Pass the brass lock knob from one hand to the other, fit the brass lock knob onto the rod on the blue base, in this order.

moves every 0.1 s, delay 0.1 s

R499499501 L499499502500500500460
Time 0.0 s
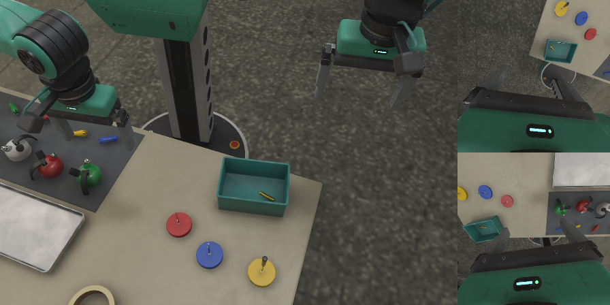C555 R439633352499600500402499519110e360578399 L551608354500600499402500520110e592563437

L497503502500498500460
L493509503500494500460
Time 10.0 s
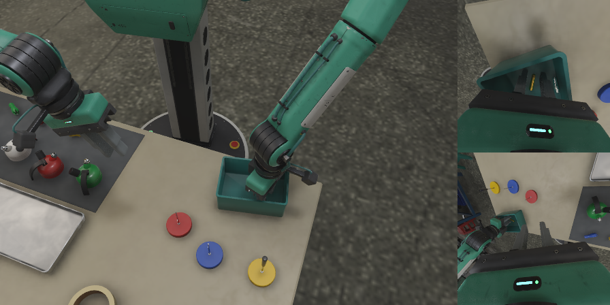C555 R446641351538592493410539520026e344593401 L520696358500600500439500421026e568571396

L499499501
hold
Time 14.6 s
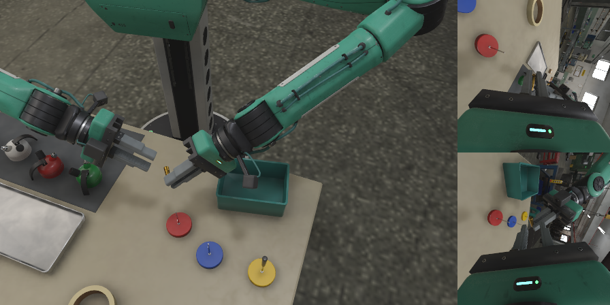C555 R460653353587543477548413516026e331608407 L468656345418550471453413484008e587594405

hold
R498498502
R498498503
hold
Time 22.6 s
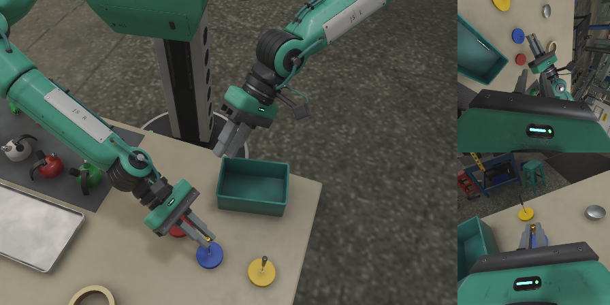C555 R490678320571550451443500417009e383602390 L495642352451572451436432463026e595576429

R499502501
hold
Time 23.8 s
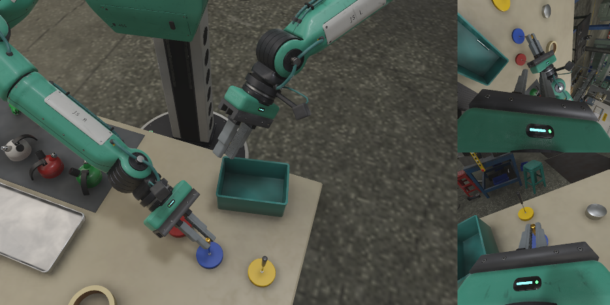C555 R490678320572550451444501417015e383603390 L495642352451572451436432463026e595576429

hold
hold
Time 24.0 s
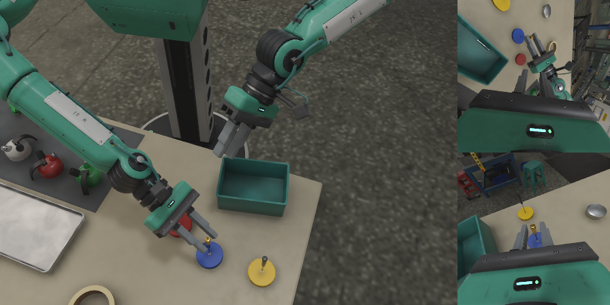C555 R490678320572550451444501417026e383603390 L495643352451572451436432463026e595576429

hold
R498497503
R495495505
R491490507
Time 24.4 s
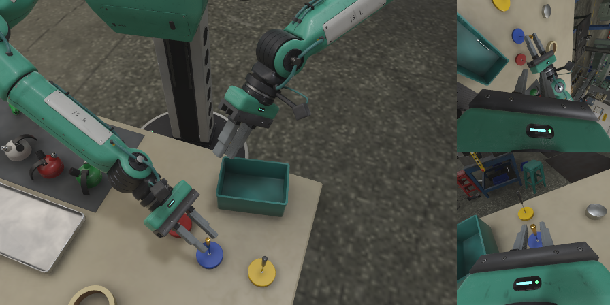C555 R489678320572550451444501417026e382602390 L495643352451572451436432463026e595576429

R486485510
R482476513
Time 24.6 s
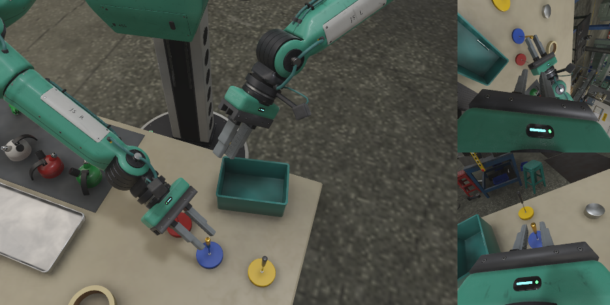C555 R487675322572550451443501418026e378599391 L495643352451572451436432463026e595576429

R479468514
R479462515
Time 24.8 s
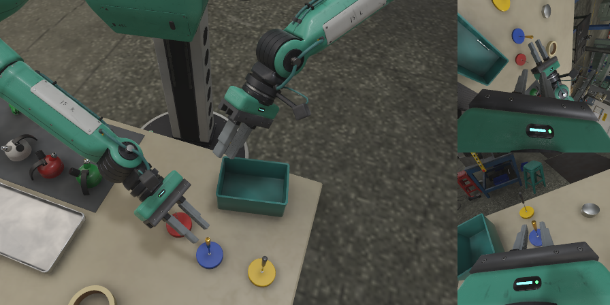C555 R483670324571550451443501418026e374592393 L495643352451572451436432463026e596576429

R480461515
R483467512
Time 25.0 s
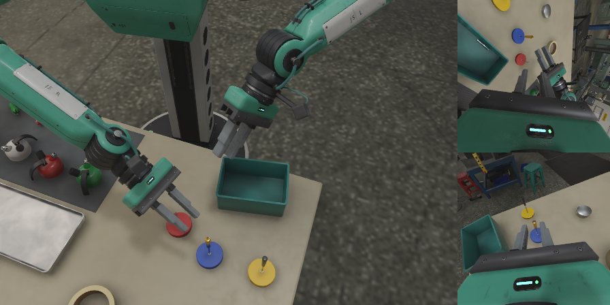C555 R479662327571550451443501418026e369584395 L495642352451572451436432463026e596576429

R488477509
R494487506
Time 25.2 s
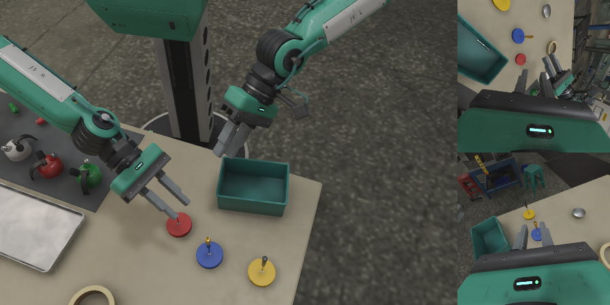C555 R475656330571550451443501418026e367579397 L495642352451572451436432464026e596576429

R497494503
R499498501
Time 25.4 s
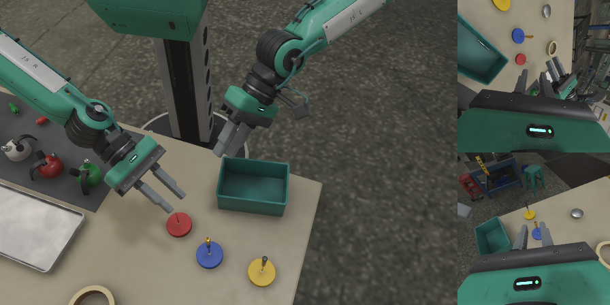C555 R475654330571550451443501418026e366578398 L495642352451572451436432463026e596576429

hold
hold
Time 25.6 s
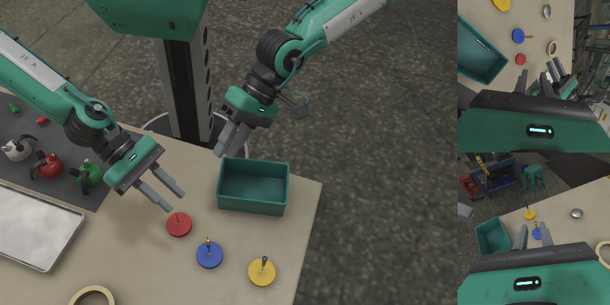C555 R474654330571550451443501418026e366578398 L495643352451572451436432463026e596576429

hold
hold
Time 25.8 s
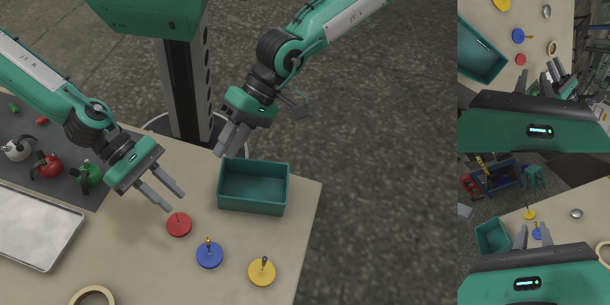C555 R474654330572550451443501418026e366578398 L495643352451572451436432463026e596576429

hold
hold
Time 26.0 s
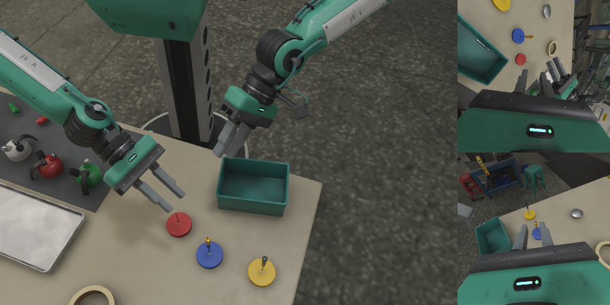C555 R475654330572550451443501418026e366578398 L495643352451572451436432463026e596576429

hold
hold
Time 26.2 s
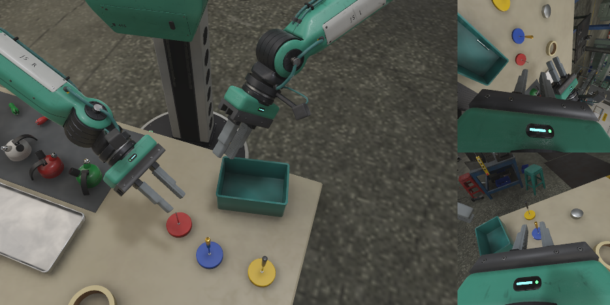C555 R475654330572550451443501418026e366578398 L495643352451572451436432463026e596576429

hold
hold
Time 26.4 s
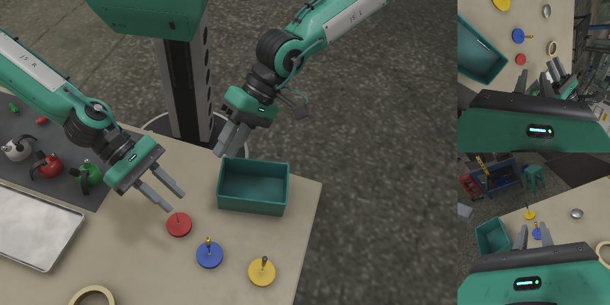C555 R475654330572550451443501418026e366578398 L495643352451572451436432463026e596576429

done
